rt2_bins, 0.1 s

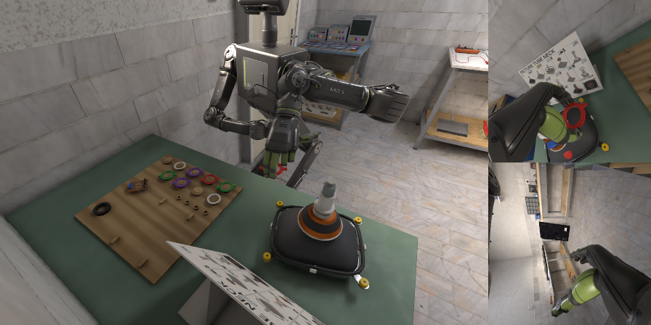R 14 257 173, -94 11 34, -12 80 -59, 96, tips 15 -12 123, 21 106 124, 4 106 125, -13 107 122, -28 104 102. L 402 438 252, 2 1 -100, -84 -54 -2, 50, tips 16 -12 125, 24 -78 126, 6 -77 125, -10 -42 59, -22 -41 53. Base. Camera 753 774 650, -47 -63 -62, -79 62 -3

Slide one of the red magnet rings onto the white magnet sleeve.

0 128 128 128 128 128 128 0 128 128 128 128 128 128 128 128 128 128 128 128 128 128 128 121 146 138 127 128 123 160 128 128 128 128 128 128 128 128 128 128 128 128 128 128 128 128 128 128
